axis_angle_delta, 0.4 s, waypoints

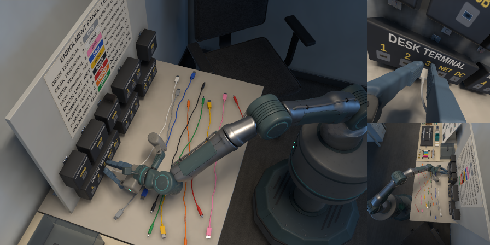R 682 593 65, 95 7 -31, 12 -98 15, 14. Base. Camera 117 1003 1254, 30 -48 -82, -86 -52 -1

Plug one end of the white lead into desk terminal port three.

position: 0.2 -0.1 -0.2; rotation: 0.36 -0.60 -0.72 0.7; gripper: 2.9
base: 0.0 0.0 -0.1
